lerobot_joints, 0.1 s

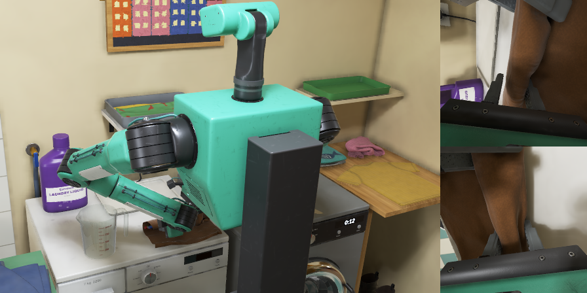R joints 48 30 -80 100 55 -77 -21, 488 -69 16, 0 13 -99, 100 0 0, 37. L joints 64 15 -126 107 -4 -93 34, 492 40 32, 85 2 -53, -53 1 -85, 37. Torso joints 802. Base. Camera -1005 691 991, 80 -47 -38, -49 -87 5
{"right_j1.pos": 47.6, "right_j2.pos": 29.9, "right_j3.pos": -80.2, "right_j4.pos": 99.9, "right_j5.pos": 54.5, "right_j6.pos": -77.0, "right_j7.pos": -21.4, "right_grip.pos": 33, "left_j1.pos": 63.8, "left_j2.pos": 15.1, "left_j3.pos": -126.3, "left_j4.pos": 107.0, "left_j5.pos": -3.9, "left_j6.pos": -92.5, "left_j7.pos": 34.3, "left_grip.pos": 33, "t1.pos": 802.4, "forward.pos": 0.0, "left.pos": 0.0, "turn_left.pos": 0.0}

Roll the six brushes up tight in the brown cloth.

{"right_j1.pos": 47.7, "right_j2.pos": 29.9, "right_j3.pos": -80.2, "right_j4.pos": 99.7, "right_j5.pos": 54.7, "right_j6.pos": -77.0, "right_j7.pos": -21.6, "right_grip.pos": 31, "left_j1.pos": 63.9, "left_j2.pos": 15.3, "left_j3.pos": -126.2, "left_j4.pos": 108.0, "left_j5.pos": -3.9, "left_j6.pos": -93.3, "left_j7.pos": 34.1, "left_grip.pos": 40, "t1.pos": 802.4, "forward.pos": 0.0, "left.pos": 0.0, "turn_left.pos": 0.0}
